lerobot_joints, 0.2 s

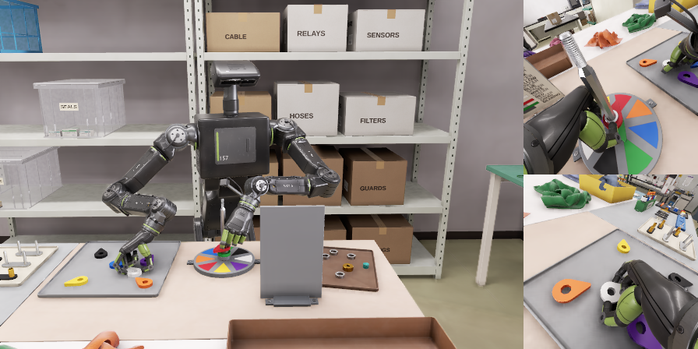R joints 19 49 -31 111 8 -101 124, 464 -396 1, 37 0 -93, 4 -100 1, 24, tips 17 20 107, 17 73 107, 6 45 62, -10 42 56, -22 42 51. L joints 61 17 -77 100 43 -60 64, 453 -113 58, -15 -34 -93, -91 42 -1, 12, tips 18 -28 106, 18 -66 108, 6 -45 63, -10 -43 56, -22 -42 51. Torso joints 390. Base. Camera 1701 -311 642, -93 24 -26, 25 97 0
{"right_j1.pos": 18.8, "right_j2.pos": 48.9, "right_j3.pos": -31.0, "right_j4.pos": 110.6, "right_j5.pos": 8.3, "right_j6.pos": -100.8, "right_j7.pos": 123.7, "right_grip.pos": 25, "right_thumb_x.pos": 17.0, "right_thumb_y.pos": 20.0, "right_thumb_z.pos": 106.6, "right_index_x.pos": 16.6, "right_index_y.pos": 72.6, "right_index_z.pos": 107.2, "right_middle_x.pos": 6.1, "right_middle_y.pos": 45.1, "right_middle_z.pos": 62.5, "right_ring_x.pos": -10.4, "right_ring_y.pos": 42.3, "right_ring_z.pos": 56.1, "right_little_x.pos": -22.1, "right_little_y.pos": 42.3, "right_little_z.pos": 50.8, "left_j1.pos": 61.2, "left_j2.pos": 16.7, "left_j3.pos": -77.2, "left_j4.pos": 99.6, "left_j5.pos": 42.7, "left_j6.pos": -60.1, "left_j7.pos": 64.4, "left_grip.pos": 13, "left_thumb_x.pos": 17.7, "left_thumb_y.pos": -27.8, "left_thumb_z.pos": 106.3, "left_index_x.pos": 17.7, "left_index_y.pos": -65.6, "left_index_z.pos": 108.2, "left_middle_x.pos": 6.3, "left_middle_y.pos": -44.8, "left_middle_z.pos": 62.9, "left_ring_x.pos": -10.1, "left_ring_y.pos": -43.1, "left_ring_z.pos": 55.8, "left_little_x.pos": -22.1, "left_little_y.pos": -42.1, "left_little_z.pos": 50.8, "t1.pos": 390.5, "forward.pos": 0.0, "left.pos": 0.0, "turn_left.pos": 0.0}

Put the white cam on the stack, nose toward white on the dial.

{"right_j1.pos": 19.7, "right_j2.pos": 49.5, "right_j3.pos": -30.2, "right_j4.pos": 112.7, "right_j5.pos": 9.6, "right_j6.pos": -102.7, "right_j7.pos": 122.3, "right_grip.pos": 9, "right_thumb_x.pos": 17.0, "right_thumb_y.pos": 28.6, "right_thumb_z.pos": 104.4, "right_index_x.pos": 17.7, "right_index_y.pos": 63.6, "right_index_z.pos": 104.2, "right_middle_x.pos": 6.1, "right_middle_y.pos": 45.2, "right_middle_z.pos": 62.4, "right_ring_x.pos": -10.6, "right_ring_y.pos": 42.5, "right_ring_z.pos": 56.0, "right_little_x.pos": -21.7, "right_little_y.pos": 42.3, "right_little_z.pos": 50.6, "left_j1.pos": 61.2, "left_j2.pos": 16.7, "left_j3.pos": -77.2, "left_j4.pos": 99.7, "left_j5.pos": 42.7, "left_j6.pos": -60.2, "left_j7.pos": 64.5, "left_grip.pos": 12, "left_thumb_x.pos": 17.2, "left_thumb_y.pos": -26.8, "left_thumb_z.pos": 106.3, "left_index_x.pos": 17.7, "left_index_y.pos": -66.1, "left_index_z.pos": 108.2, "left_middle_x.pos": 6.3, "left_middle_y.pos": -44.3, "left_middle_z.pos": 63.6, "left_ring_x.pos": -10.2, "left_ring_y.pos": -43.3, "left_ring_z.pos": 55.7, "left_little_x.pos": -21.6, "left_little_y.pos": -41.7, "left_little_z.pos": 51.1, "t1.pos": 390.4, "forward.pos": 0.0, "left.pos": -0.1, "turn_left.pos": 0.0}
